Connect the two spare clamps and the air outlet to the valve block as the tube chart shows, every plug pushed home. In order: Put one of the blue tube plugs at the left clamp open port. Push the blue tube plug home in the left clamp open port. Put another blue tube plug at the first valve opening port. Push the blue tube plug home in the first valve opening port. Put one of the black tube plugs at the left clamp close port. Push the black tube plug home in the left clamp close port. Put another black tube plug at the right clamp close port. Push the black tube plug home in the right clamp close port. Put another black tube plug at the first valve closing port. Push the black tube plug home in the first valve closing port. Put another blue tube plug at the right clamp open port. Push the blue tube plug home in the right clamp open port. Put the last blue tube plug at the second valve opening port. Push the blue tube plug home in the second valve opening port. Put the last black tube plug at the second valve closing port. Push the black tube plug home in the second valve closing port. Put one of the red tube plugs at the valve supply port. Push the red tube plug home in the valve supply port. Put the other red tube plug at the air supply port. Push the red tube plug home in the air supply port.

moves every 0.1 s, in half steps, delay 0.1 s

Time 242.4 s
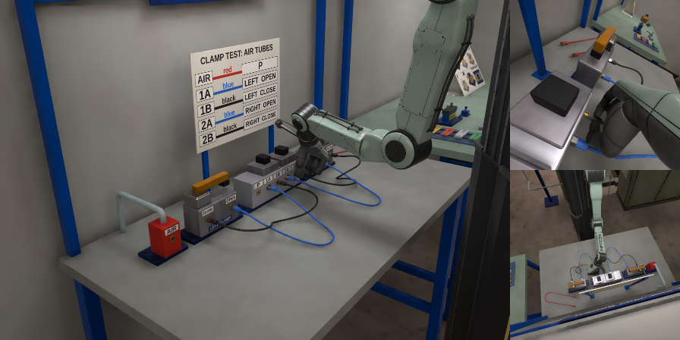C522 R538659618473596497565520573000t523543628i524570630m508554576r486552567e594600529

Rt503510496i502491496
Rt503511495i502489495
Rt503513494i502488494
Rt503514493i502486492
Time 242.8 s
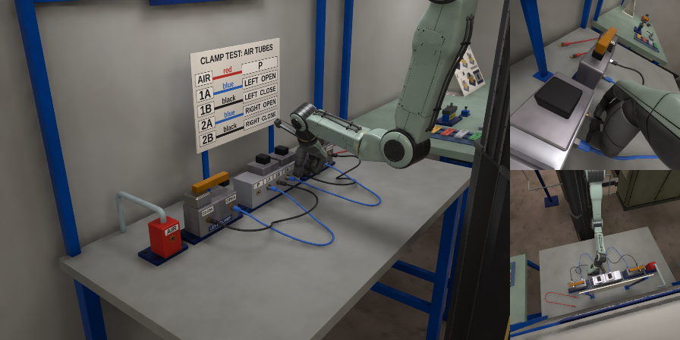C522 R537658618473596497565520573000t523544628i524570630m508554576r486552567e593600530

Rt502511495i502489495
R500500502t501504498i501496498
R502502500t500499500i500501500
R509502494500502500500
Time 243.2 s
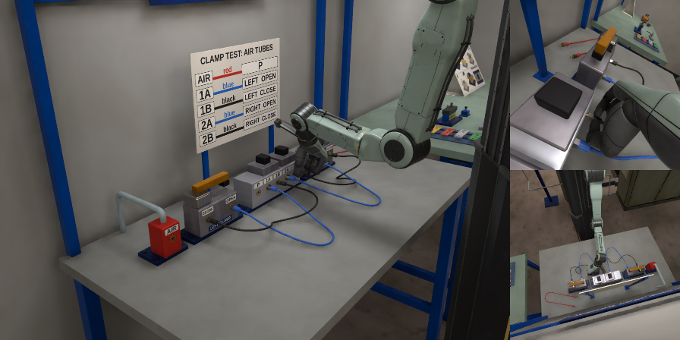C522 R537658618473596497565520573000t523543628i524570630m508554576r486552567e593600530

R518504489500506500500t500499500i500501500
R522504484500508500500
R520504485500508498500
R511502492
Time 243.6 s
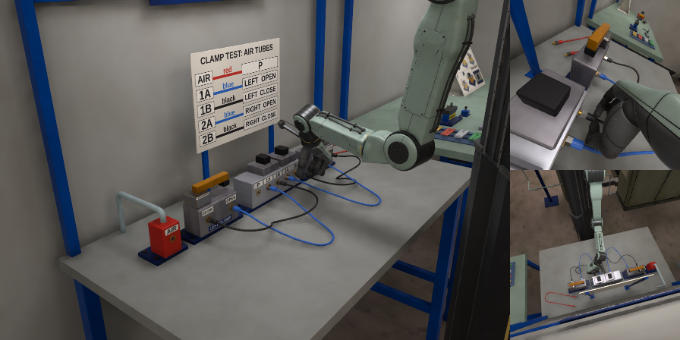C522 R541659616473596499568520570002t523541628i524572630m508554576r486552567e595601528

Rm500499505r500498504
Rm500500507r501497507
Rt500499500m500500507r501497508
Rt499501500i500499500m500500509r501499509
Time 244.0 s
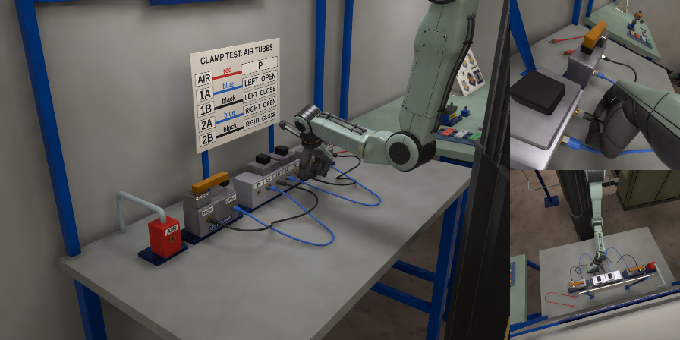C522 R542659615474597499569520570002t523541628i524572630m508553581r486549572e596601527

Rt499504500i500496500m500499507r500500506
hold
R498500500t500504500i500495500
Rt500503500i500495500
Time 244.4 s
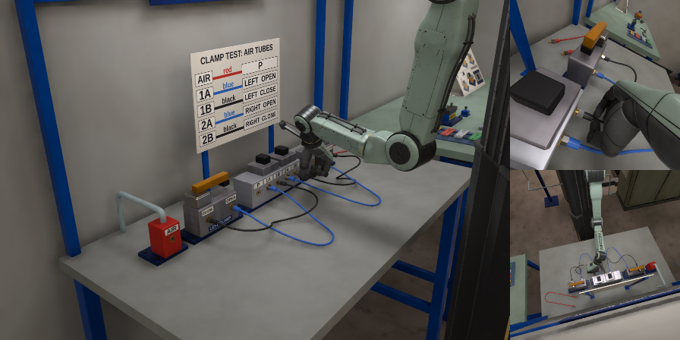C522 R542659615474597499569520570000t522544628i524568630m508552589r487548579e596601527

Rt500503500
Rt501504500i501495500
Rt501504498i501495497
Rt502513493i503487492m500500497r500500497
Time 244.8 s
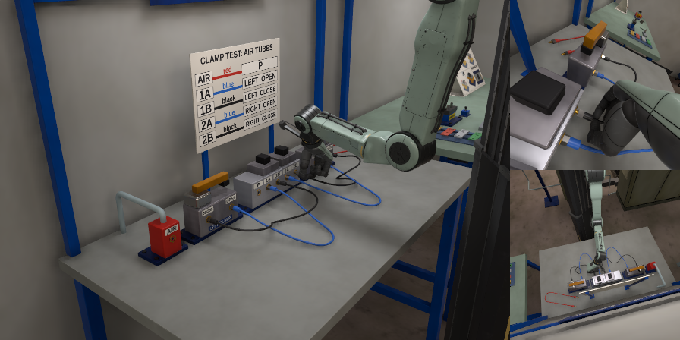C522 R542659615474596499569520570000t522545630i525566632m508552589r487548579e596601527

Rt503521487i504480486m500500496r500500496
Rt503522487i503479486
Rm500500496r500500497
R496500503t503518489i503482488m500500496r500500497
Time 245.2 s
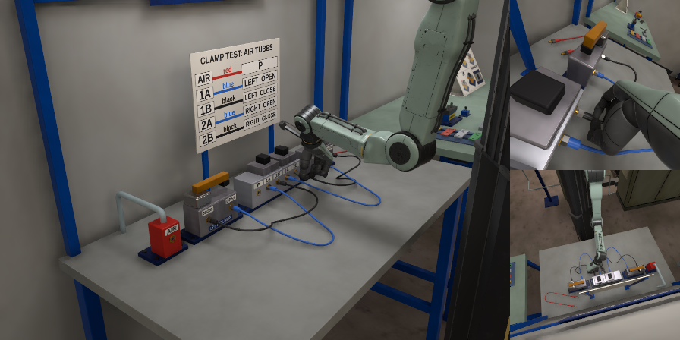C522 R542659615474596499569520570000t522548628i526564630m508552585r487548576e596601527

R493498505t502514492i502486492m500500496r500500497
R491496508t502513493i502487493m500500496r500501497
R487496510t503515491i503485491m500500496r500501497
R484498513t503517490i503483489m500500496r500501497
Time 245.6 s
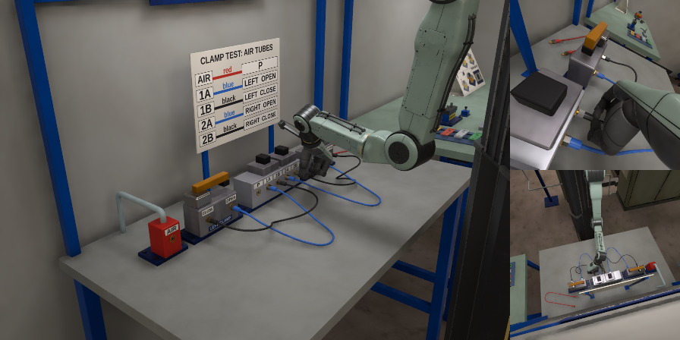C522 R541659616474597499569520570000t522547628i526565631m508552580r487549572e595601528

R480496513t503519488i503481487m500501497r500501497
R480496515t504520488i505480487
R484500515m500502499r500501498
R488500514r500502499
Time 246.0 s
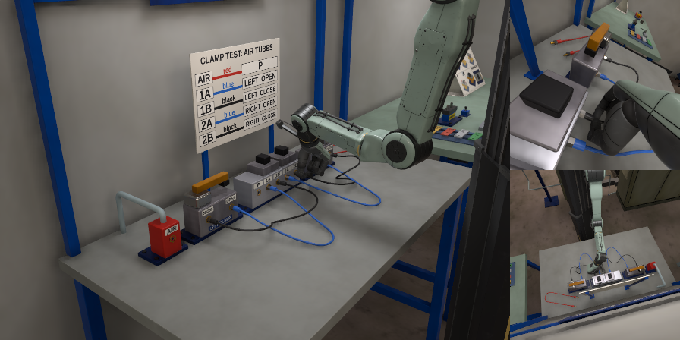C522 R540659617474597498569520569000t522548628i525564630m508553576r487550568e594600529

hold
hold
R493500507
R498500502
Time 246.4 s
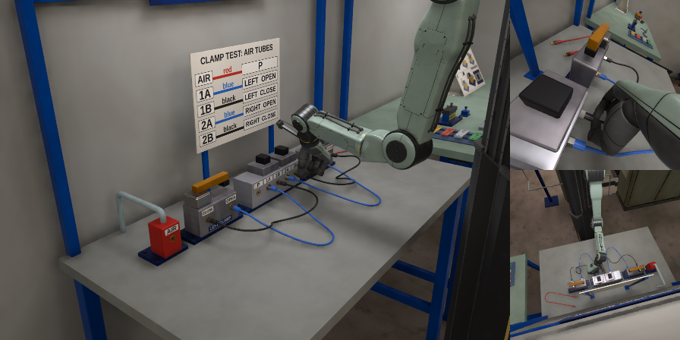C522 R540659617474596499569520570000t522548628i525564630m508554576r487552567e594600529

R504500499
R507500495
R507500495
Rt503519489i504482488
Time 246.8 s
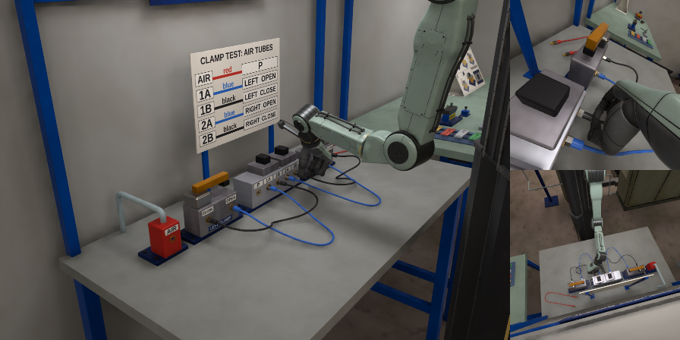C522 R541659616474596499569520570000t522548628i525564630m508554576r487552567e595601528

Rt503519488
Rt503520488i504481487
hold
R502500500t502513492i502488492m500499503r500498502
R500500502t501499498i500502498m500498509r500497508
R502500500t500489501i497512500m500500509r500499508
